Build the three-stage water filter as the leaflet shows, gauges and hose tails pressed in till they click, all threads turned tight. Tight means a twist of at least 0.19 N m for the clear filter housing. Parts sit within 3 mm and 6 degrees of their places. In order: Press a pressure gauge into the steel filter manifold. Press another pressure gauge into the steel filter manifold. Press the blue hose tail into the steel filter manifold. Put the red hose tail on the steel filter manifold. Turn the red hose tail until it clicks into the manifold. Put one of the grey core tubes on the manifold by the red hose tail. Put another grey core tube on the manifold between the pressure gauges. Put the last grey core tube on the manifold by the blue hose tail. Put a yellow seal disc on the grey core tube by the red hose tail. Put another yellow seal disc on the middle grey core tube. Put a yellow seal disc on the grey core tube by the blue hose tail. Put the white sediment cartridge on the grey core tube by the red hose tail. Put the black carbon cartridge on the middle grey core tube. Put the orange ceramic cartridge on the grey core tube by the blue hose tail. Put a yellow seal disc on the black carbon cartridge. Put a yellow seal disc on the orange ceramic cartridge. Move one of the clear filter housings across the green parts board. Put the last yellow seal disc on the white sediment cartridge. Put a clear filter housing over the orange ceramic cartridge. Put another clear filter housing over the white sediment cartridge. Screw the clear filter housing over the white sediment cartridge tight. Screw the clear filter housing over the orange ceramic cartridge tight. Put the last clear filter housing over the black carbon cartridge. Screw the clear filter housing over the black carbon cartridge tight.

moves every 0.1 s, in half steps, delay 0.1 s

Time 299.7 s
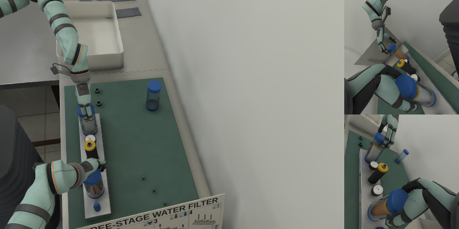C553 R467697329500600498556502583065t512500605i518577606m503578605e434639241 L452697390500600502454498589064t513499605i517422605m503423606e404633468

R502496502504398501500i500502500m500499500 L500496500500402498500
R500496502502396502500t500505500i500497500m500495500 L502494500499398496500t500495500i500505500m500505500
R496494503500394500500 L502494500499398496500
R496494503500398500500i500497499m500495500 L500496500502404498500
R498496502500406500500t500504500i500497499m500495500 L498496500502412500500t499496500i500505500m500505500
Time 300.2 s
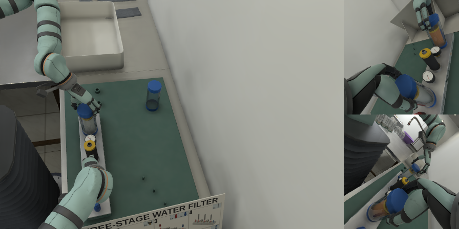C553 R468697329500600500454500589057t512504605i518575606m503573605e442646251 L453697389499600499400499507057t513495605i517426605m503427606e413631459

R496498501500426500500t500504500i500497500m500495500 L498496500502430500500t499496500i500505500m500505500
R496496501498452500500t500504500i500494500m500499500 L498496500502452500500t500496500i501500500m500500499
R496496501498482500500t500501500i500498500 L496496501502480500500i500501500m500501499
R496498501500510498500t500506500i500495500m500497500 L496496501502510500500t501491500i500504500m500502499
R496498499500538498500t501512499i500492500m500495499 L496498501502538500500t501486499i499509499m500505499
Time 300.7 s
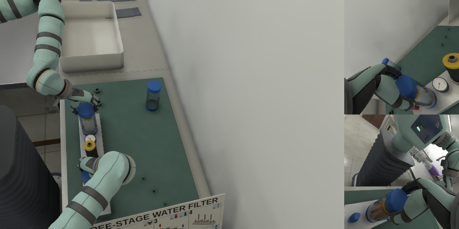C553 R468697329500600501419499559054t512506604i518573605m503572605e447647258 L453697389499600500407499464054t513494605i518427605m503428605e418628451

R496498501498564500500t501515499i500491500e473490458 L496498503500560500500
R498498500500582500500t502515499i499491500m501494499 L496498503498578500500t500486499i500510500m500506500
R498498500500592500500i499491499 L498498502498590500500i500510500m500507500
R498498500500600498500t503515499 L496498501500596500500
R498498500500602498500 L496500501500596500500
